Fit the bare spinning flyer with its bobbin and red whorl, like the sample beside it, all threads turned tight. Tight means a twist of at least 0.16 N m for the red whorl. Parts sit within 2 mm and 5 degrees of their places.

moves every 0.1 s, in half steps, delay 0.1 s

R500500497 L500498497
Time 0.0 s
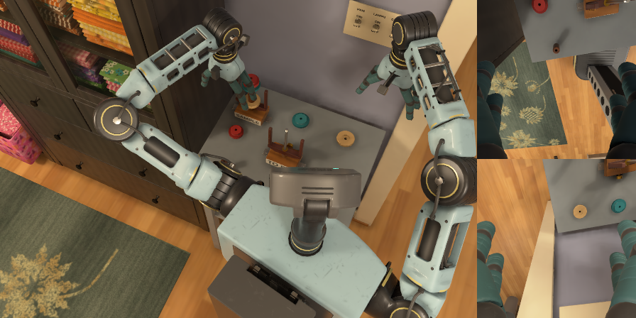C561 R584734419500600500419500559111t519434631i519566631m481566631r481434631e595699346 L488749439500600500581500441112t519566631i519434631m481434631r481566631e431706389

L502494480
L504488456
R501498494 L506480424
L509472399
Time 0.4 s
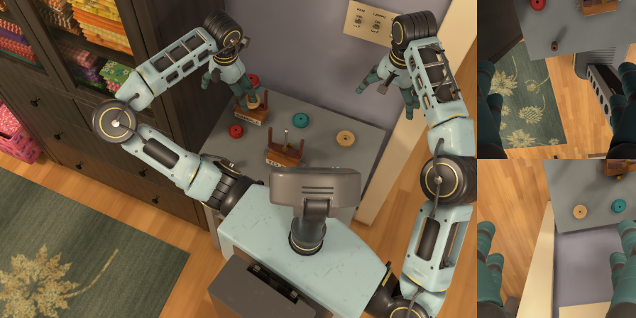C561 R584734420500600500419500559111t519434631i519566631m481566631r481434631e595699346 L488748437500600500581500441112t519566631i519434631m481434631r481566631e431706387

L511468382
L512466376e486500437
L512468376e489500437
L512468379e487510457
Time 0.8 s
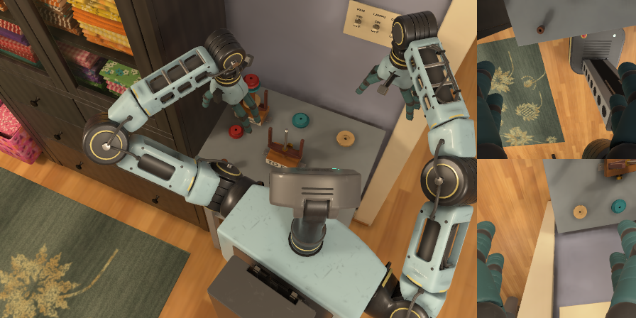C561 R584734419500600500419500559111t519434631i519566631m481566631r481434631e595699346 L490742416500600501581501441112t519566631i519434631m481434631r481566631e428707378

L509472389e486518476
L507476405
L505484435
L503490465
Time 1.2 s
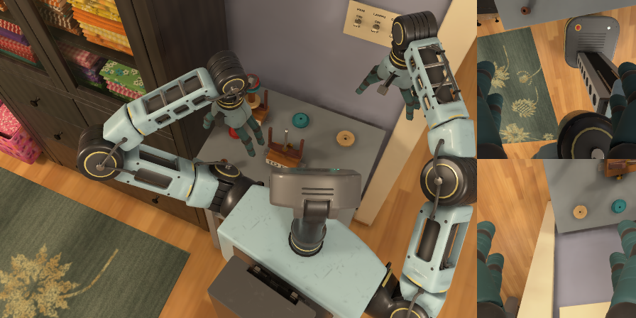C561 R584734419500600500419500559111t519434631i519566631m481566631r481434631e595699346 L491738400500600501581501441112t519566631i519434631m481434631r481566631e425709371

hold
hold
hold
hold
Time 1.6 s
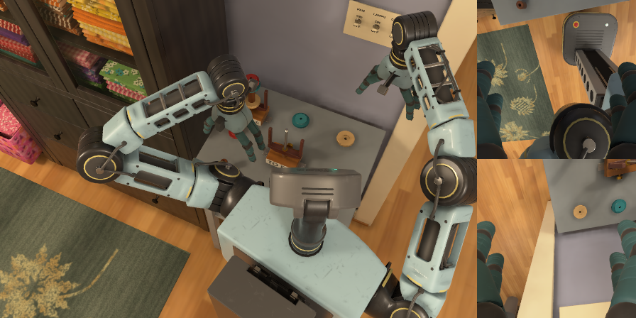C561 R584734419500600500419500559111t519434631i519566631m481566631r481434631e595699346 L492737396500600500581500441112t519566631i519434631m481434631r481566631e425709369

hold
L501498494
L501498492
hold
L501498494
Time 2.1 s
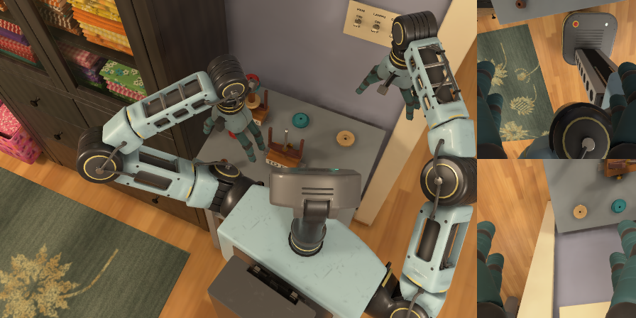C561 R584734419500600500419500559111t519434631i519566631m481566631r481434631e595699346 L492737395500600500581500441112t519566631i519434631m481434631r481566631e425709369

hold
hold
B500503504
B500512515
B499524531
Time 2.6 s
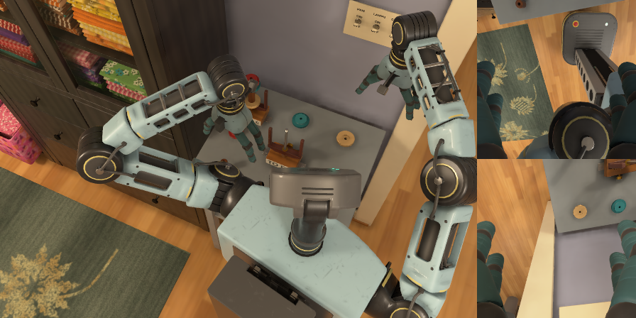C561 R583734420500600500419500559111t519434631i519566631m481566631r481434631e595699347 L492737395500600500581500441112t519566631i519434631m481434631r481566631e425709369

B498536546
B497546558
B496552566
B496554568
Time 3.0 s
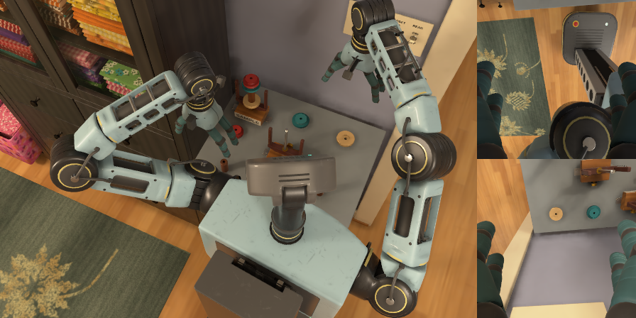C561 R559734434500600500412500548111t519434631i519566631m481566631r481434631e578699363 L471737398500600500588500452112t519566631i519434631m481434631r481566631e407709364

B496551566
B496546559
B497537549
B499527535
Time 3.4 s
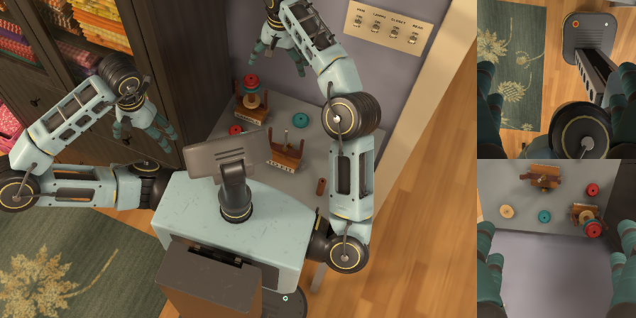C561 R515734450500600500405501530111t519434631i519566631m481566631r481434631e550699384 L436737398500600500595499470112t519566631i519434631m481434631r481566631e382709352

B500514519
hold
hold
hold
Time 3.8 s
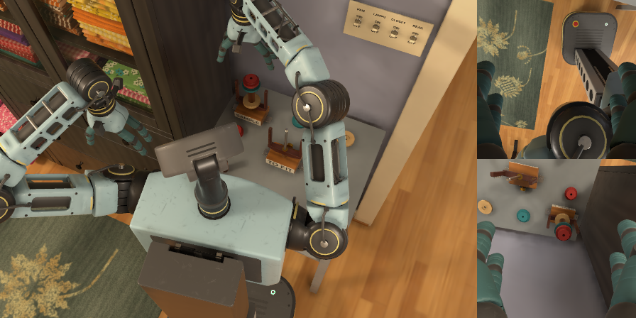C561 R500734454501600500403501524111t519434631i519566631m481566631r481434631e540699390 L425737396500600500597500476112t519566631i519434631m481434631r481566631e374708347

hold
hold
hold
hold
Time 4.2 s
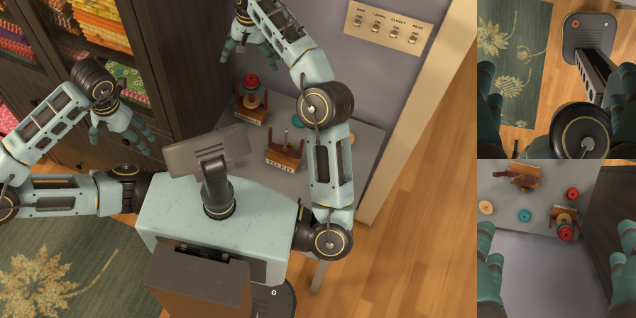C561 R502734453500600500403500524111t519434631i519566631m481566631r481434631e540699390 L426737396500600500597500476112t519566631i519434631m481434631r481566631e374709347

hold
hold
hold
hold
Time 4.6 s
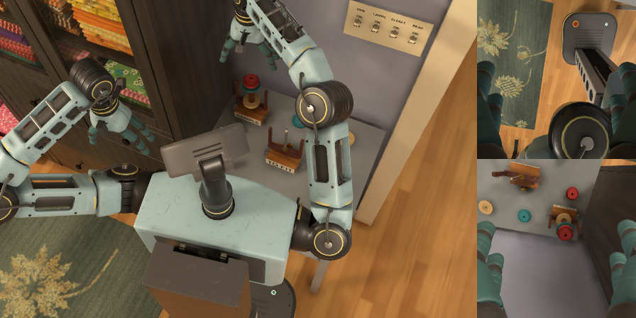C561 R502734453500600500403500524111t519434631i519566631m481566631r481434631e540699390 L426737396500600500597500476112t519566631i519434631m481434631r481566631e374709347

hold
hold
R503510498e500512500 L503510498e500510500
R503526498e498528501 L503526498e500526500
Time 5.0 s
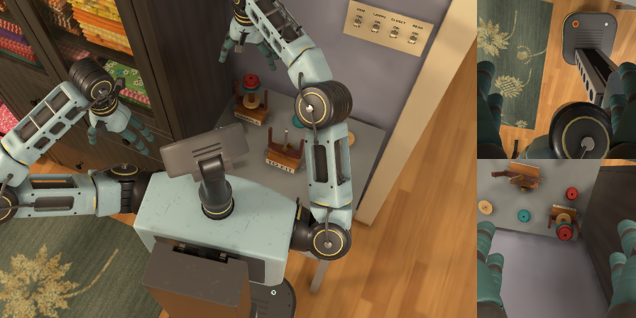C561 R501734453500600500403500524111t519434631i519566631m481566631r481434631e540699390 L426737396500600500597500476112t519566631i519434631m481434631r481566631e374709347

R502544496e501544502 L502544496e498544501
R502558496e506550501 L500558497e497554502
R502560496e504552499 L500558497e497556502
R502558496e503552500 L503558498e498556501
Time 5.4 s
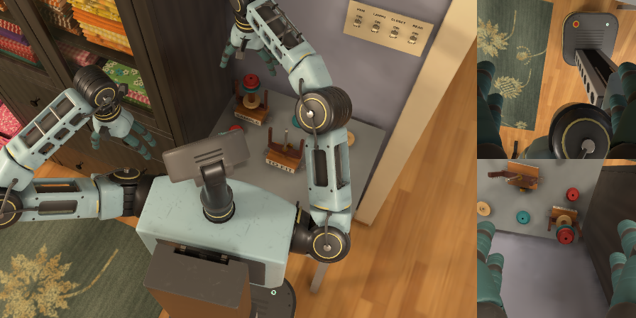C561 R502739453500600500403500524111t519434631i519566631m481566631r481434631e540705390 L426742396500600500597500476112t519566631i519434631m481434631r481566631e374715347

R502552496e498554501 L503554498e500554500
R502552496e498554501 L502552496e500552500
R500544497e496554501 L500544497e503550500
R500530497e490546500 L500530497e504538499
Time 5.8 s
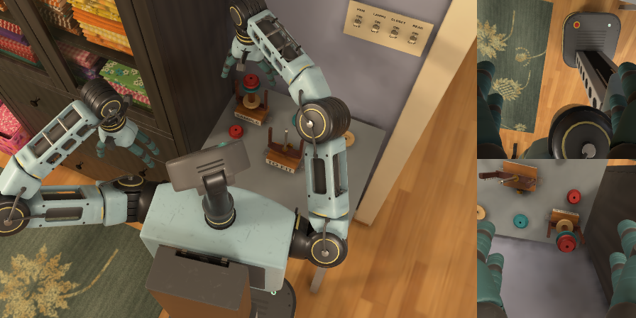C561 R502751453500600500403500524111t519434631i519566631m481566631r481434631e541714390 L426754396500600500597500476112t519566631i519434631m481434631r481566631e374725347

Le503522500
hold
R503500498
hold
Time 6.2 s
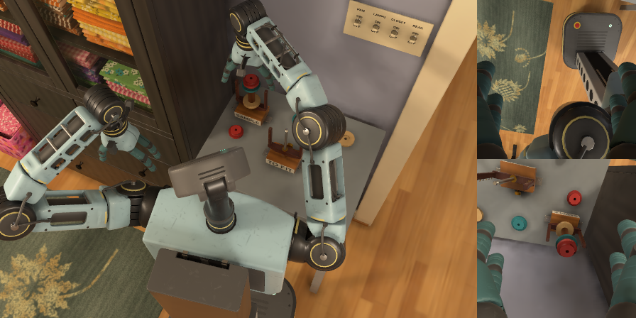C561 R501754453500600500403500524111t519434631i519566631m481566631r481434631e539720390 L426758396500600500597500476112t519566631i519434631m481434631r481566631e374730347

hold
hold
R528516496500496500500t500512500i500488500m500488500r500512500e537502502
R558534495500488500500
R589554496498472501500t500511499i500489499m500489499r500511499
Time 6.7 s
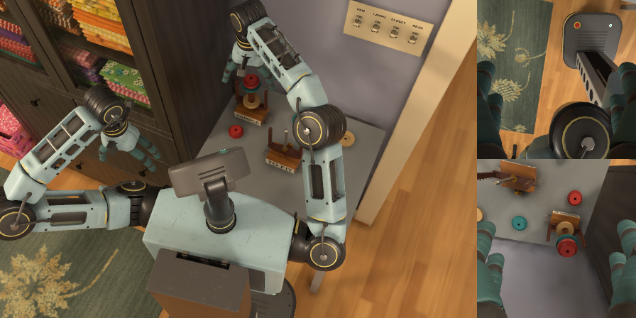C561 R502755453500600500403500524109t519437632i519563632m481563632r481437632e541720390 L425758396500600500597500476112t519566631i519434631m481434631r481566631e374730347

R609566496497456502500t500510499i500490499m500490499r500510499
R614572497496440501500t500512500i500489500m500489500r500511500e601520492
R614574497496430498500t500504501i500494501m500494501r500505501e592526491
R614576497496426498500t500515500i500477499m500477499r500523499e585532492
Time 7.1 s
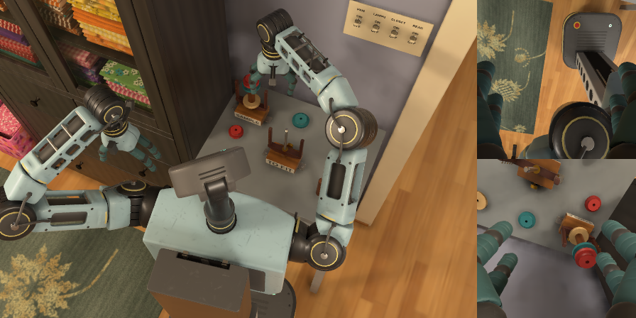C561 R519766453499600498400499501079t519453631i519549631m481549631r481451631e559722389 L426758396500600500597500476112t519566631i519434631m481434631r481566631e374730347

R614578497496426498500t500502500i500497500m500497500r500503500e579536491
R614580497495426497500t500516498i500479497m500479497r500522497
R613582498495426497500t500496500i500506500m500506500r500494500
R610584497496426495500t500495500i500507500m500507500r500493500
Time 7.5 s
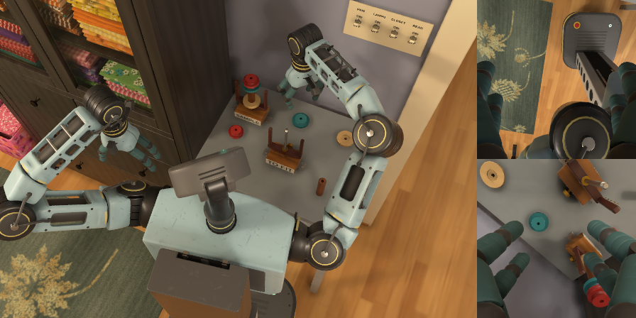C561 R539780453501600496410500457056t519463631i519535631m481535631r481465631e574728387 L426758396500600500597500476112t519566631i519434631m481434631r481566631e374730347

R609584496496426495500e557544485
R606586496496424495500e552542485
R603590498498422494500e548542483
R597594497498418494500e544546485
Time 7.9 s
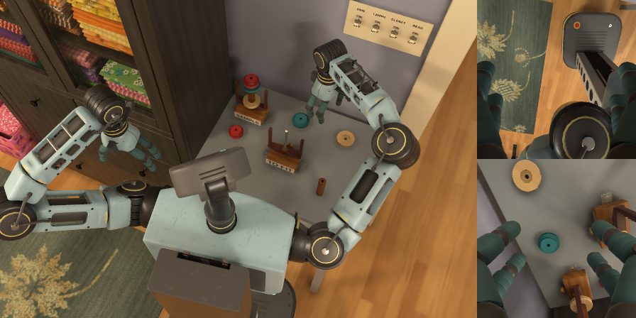C561 R558794453505600495437500422066t519459631i519541631m481541631r481459631e584736385 L426758396500600500597500476112t519566631i519434631m481434631r481566631e374730347

R593596498499418496500e540546483
R586602496499424496500
R577606498501434494500e537564486
R556600497502456496500e528560493
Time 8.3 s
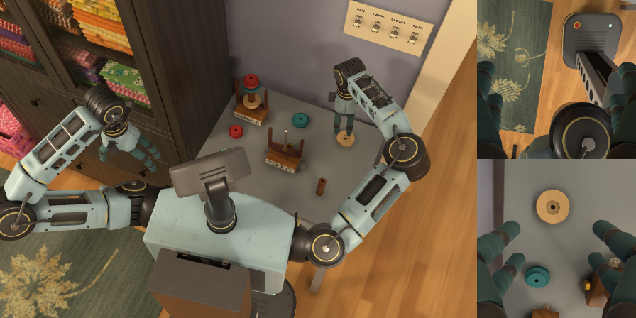C561 R575812453510600497481499402067t519458631i519542631m481542631r481458631e592744382 L426758396500600500597500476112t519566631i519434631m481434631r481566631e374730347

R536584497502476496500
R519554498
hold
hold
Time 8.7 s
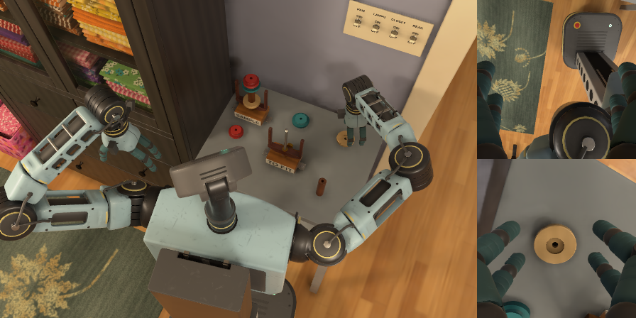C561 R583827453512599500501500400067t519458631i519542631m481542631r481458631e596753382 L426758396500600500597500476112t519566631i519434631m481434631r481566631e374730347

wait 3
R499498498
hold
hold
R494518499t500502500i500497500m500497500r500503500
R493536501501500502500t500506500i500491500m500491500r500508500
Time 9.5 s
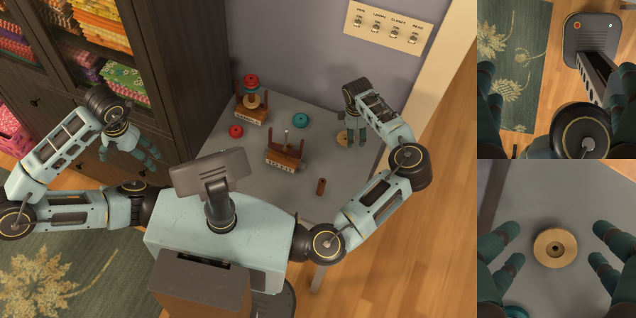C561 R583828453512599500501500400067t519458631i519542631m481542631r481458631e596753382 L426758396500600500597500476112t519566631i519434631m481434631r481566631e374730347

R493542501t500502500i500497500m500497500r500503500
R497534500t500506499i500491499m500491499r500509499
R499520498t500499500i500502500m500502500r500498500
hold
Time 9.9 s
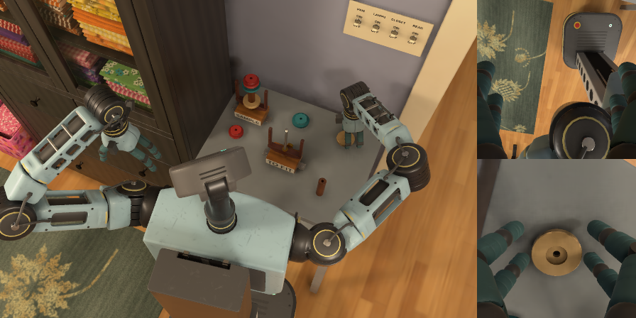C561 R582834454512599500501500400057t519463631i519536631m481536631r481464631e595756383 L426758396500600500597500476112t519566631i519434631m481434631r481566631e374730347

Rm500505500r500496500
Rt500505500i500495500m500496500r500505500
Rt500505500i500495500r500505500
Rt500505500i500495500r500505500
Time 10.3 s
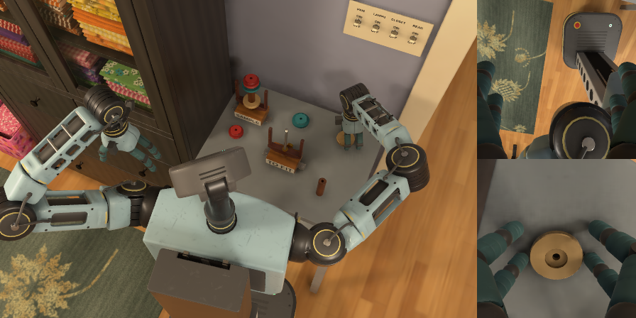C561 R582835454512599500501500400060t519462631i519538631m481537631r481461631e595757383 L426758396500600500597500476112t519566631i519434631m481434631r481566631e374730347

Rt500501500i500499500m500499500r500501500
Rt500503499i500495499m500494499r500506499
Rt500506499i500490498m500489498r500511498
Rt500509498i500485497m500484497r500516497
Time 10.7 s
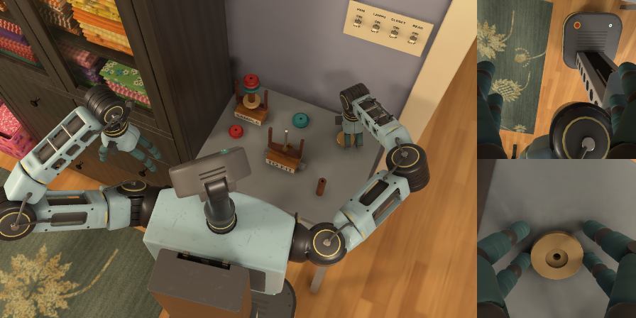C561 R582835454511599500501500400046t519468631i519531631m481535631r481465631e595757383 L426758396500600500597500476112t519566631i519434631m481434631r481566631e374730347

hold
Rt500497501i500506501m500496500r500503500
Rt500494502m500496501r500504501
Ri500510502m500495501
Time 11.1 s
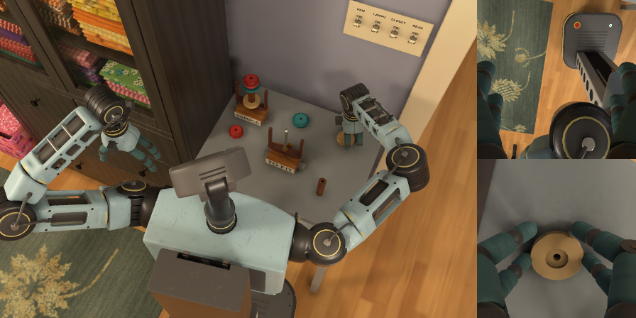C561 R582835454512599501501500400035t519472630i519524630m481534631r481466631e595757383 L426758396500600500597500476112t519566631i519434631m481434631r481566631e374730347

Rr500506500
Rm500494500
Rm500493500r500507499
R502500499r500508499
R502492499m500492499r500509499
R500480497
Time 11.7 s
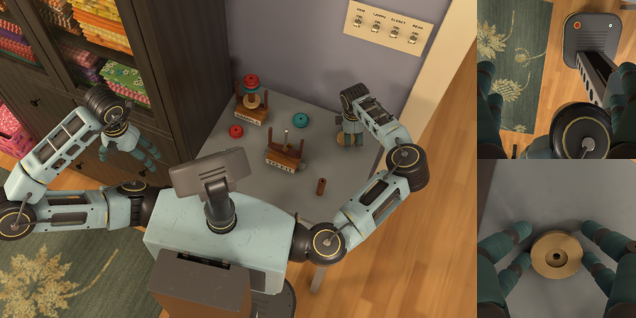C561 R582835454511599500501500400045t519469631i519531631m481534632r481465632e595756383 L426758396500600500597500476112t519566631i519434631m481434631r481566631e374730347

R495454497500500500500m500491499r500510499
R485430491500506500500r500510498e499468493
R472416487500528500500m500490498r500511498e493458495
R462412484500554500500r500511498e489456499
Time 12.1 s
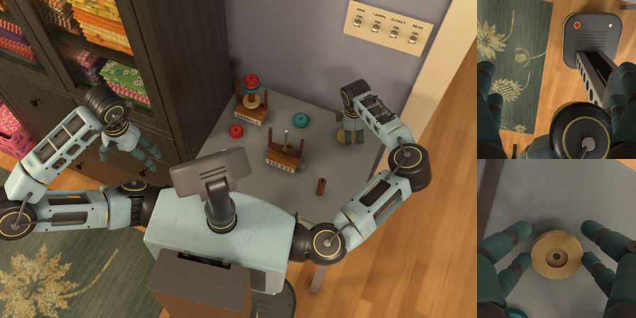C561 R582829453512599500500500400045t519469631i519531631m481534632r481466632e596754382 L426758396500600500597500476112t519566631i519434631m481434631r481566631e374730347

R458422482498572501500m500489498r500512498e485462504
R461436483498580501500m500488498
R465448484498584501500r500512498
R466454483498584501500m500487498r500513498
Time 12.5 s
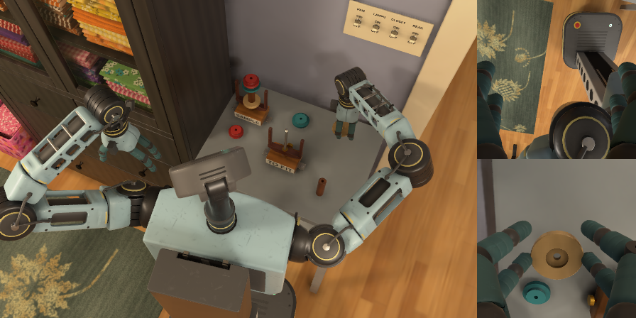C561 R575815450511599496464501407045t519469631i519531631m481534632r481466631e594747381 L426758396500600500597500476112t519566631i519434631m481434631r481566631e374730347

R465456484497584500500e485476504
R465458484497584500500m500486497r500514497e485476504
R465460484498584501500m500485497e486474501
R464460483500584500500r500515497
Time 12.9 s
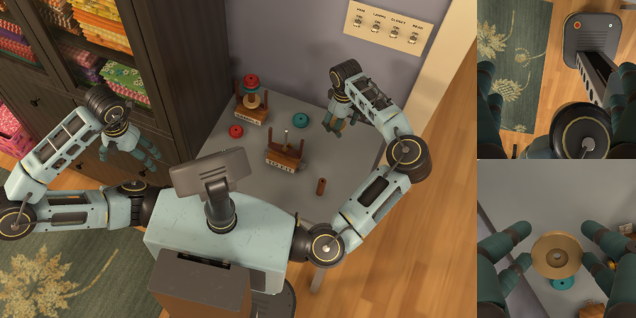C561 R570808448508599492427500431045t519469631i519531631m481534631r481466631e592743382 L426758396500600500597500476112t519566631i519434631m481434631r481566631e374730347

R462460481500582500500m500485497
R462460481500582500500m500484497
R462462481498584501500r500516497e494476492
R462464481498584501500m500483497e493474491
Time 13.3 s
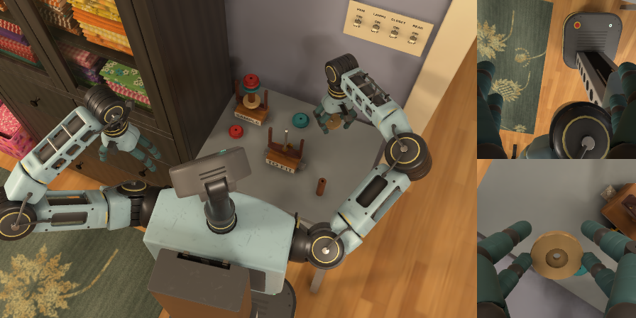C561 R562800445502599489402500481045t519469631i519531631m481534631r481466631e591739381 L426758396500600500597500476112t519566631i519434631m481434631r481566631e374730347

R462466481498584501500r500517497e494474489
R461466483500584500500m500482496e494476487
R461468480498584501500r500518496e496476485
R461468480498584501500m500481496e495476484
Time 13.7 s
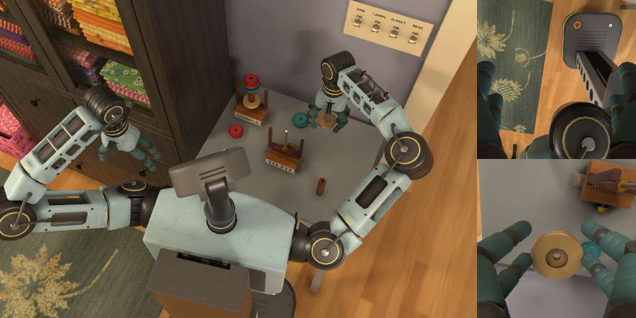C561 R555794442496599489405500531045t519469631i519531631m481534631r481467631e590734379 L426758396500600500597500476112t519566631i519434631m481434631r481566631e374730347

R462470481500582503500r500519496e495474481
R464472483501584502500m500481496
R465474482500584500500m500480496r500520496
R465476482500584500500e504490486
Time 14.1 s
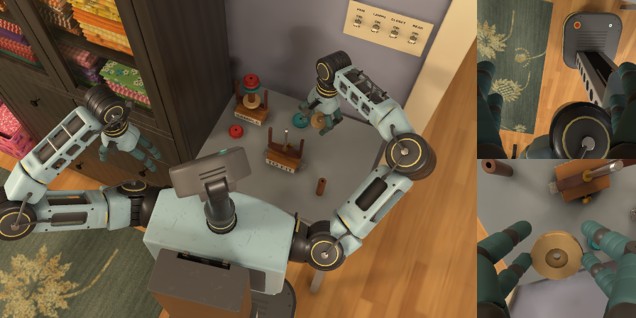C561 R549790439491599491428500569045t519469631i519531631m481533631r481467631e589730375 L426758396500600500597500476112t519566631i519434631m481434631r481566631e374730347

R465478482498582501500e503490485
R466480483500584503500m500479495r500521495e499484483
R469484484498584501500e498486484
R469486484500584500500m500478495r500522495e500490487
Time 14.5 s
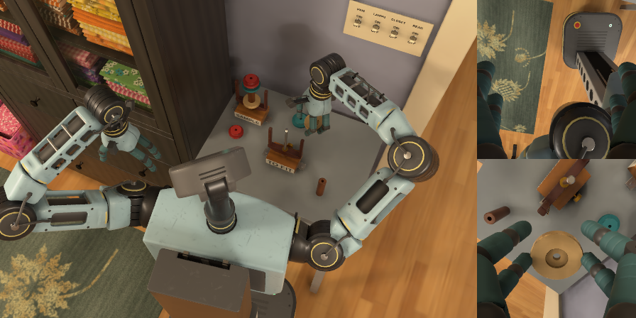C561 R543786437489599497470500595045t519469631i519531631m481533631r481467631e589727373 L426758396500600500597500476112t519566631i519434631m481434631r481566631e374730347

R468488482500584500500e496486488
R466492483500580500500m500477495e489478486
R466502483500566503500r500523495e486476488
R470514485500550503500e486482496
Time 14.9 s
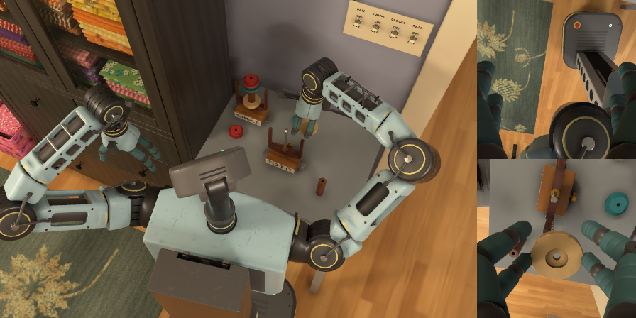C561 R537783434489599503526500596045t519469631i519531631m481533631r481467631e588724370 L426758396500600500597500476112t519566631i519434631m481434631r481566631e374730347

R481514489500530500500m500476494r500524494e492490499
R492508493
Rm500475494
Rr500525494
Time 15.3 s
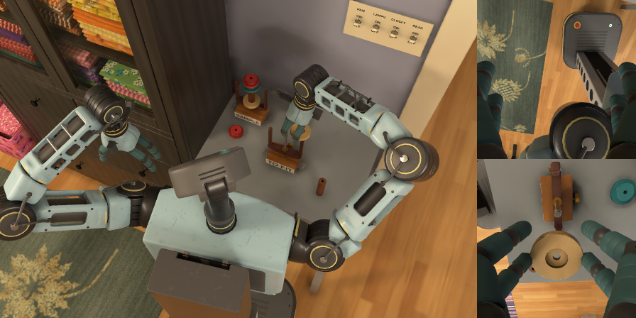C561 R533785432490599506548500588045t519469631i519531631m481533631r481467631e586722370 L426758396500600500597500476112t519566631i519434631m481434631r481566631e374730347

hold
Rm500474494r500526494
Rm500474493
Rr500526493
R500500497m500473493r500527493
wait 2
Rm500472493r500528493
R494500502m500472492r500528492
R483498508r500529492
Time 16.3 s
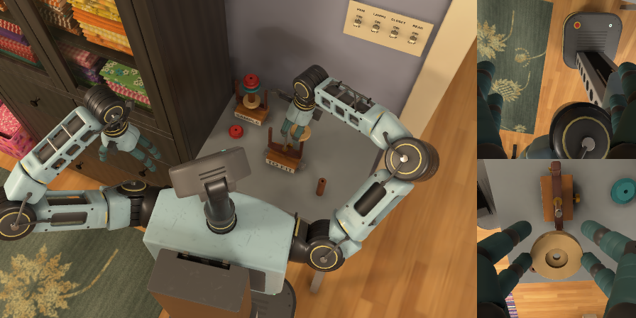C561 R533785432490599506548500588045t519469631i519531631m481533631r481467631e586722369 L426758396500600500597500476112t519566631i519434631m481434631r481566631e374730347

R470500516m500471492
R460502521
R460508521r500530492
R466514519m500470492
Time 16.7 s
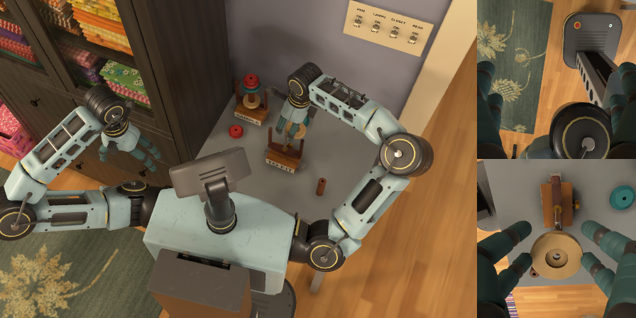C561 R528786435490599505548500588045t519469631i519531631m481533631r481467631e583721373 L426758396500600500597500476112t519566631i519434631m481434631r481566631e374730347

R477516513m500470491r500530491
R488514504r500531491
R497512500m500469491
R500510497
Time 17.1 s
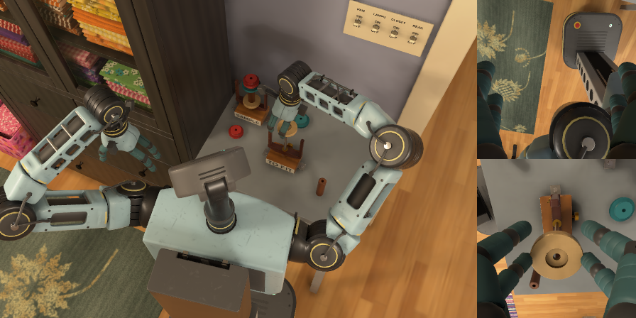C561 R524788438490599506548500588045t519469631i519531631m481533631r481467631e579722377 L426758396500600500597500476112t519566631i519434631m481434631r481566631e374730347

R500508497e497498500
Rm500468490r500532490
R500502497
hold
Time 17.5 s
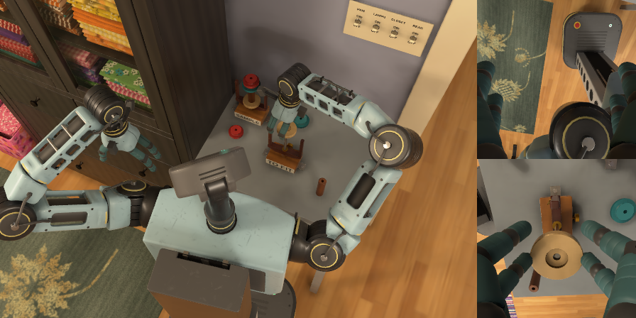C561 R523790438489599506548500588045t519469631i519531631m481533631r481467631e579722378 L426758396500600500597500476112t519566631i519434631m481434631r481566631e374730347

Rm500467490r500533490
hold
Rr500533489
R500506497m500466489
